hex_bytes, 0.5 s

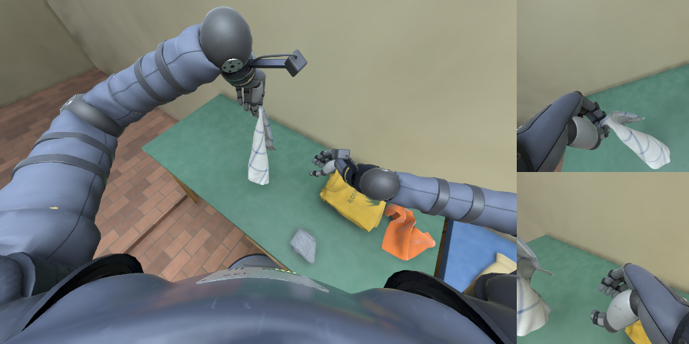R 191 486 323, -53 82 23, 39 -1 92, 35, tips 15 22 124, 21 72 125, 4 72 125, -12 72 122, -28 74 109. L -7 305 384, 0 100 0, -22 0 -97, 0, tips 15 -46 122, 21 -58 125, 4 -55 124, -13 -53 122, -28 -55 109. Base. Head 3 58. Camera 1528, 0 85 53, 100 0 0

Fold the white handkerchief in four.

800800800800800800A3A800800800800800800800800800800800800800800800800800800800800800FFF800800800800800800800800800800800800800800800800800800800800
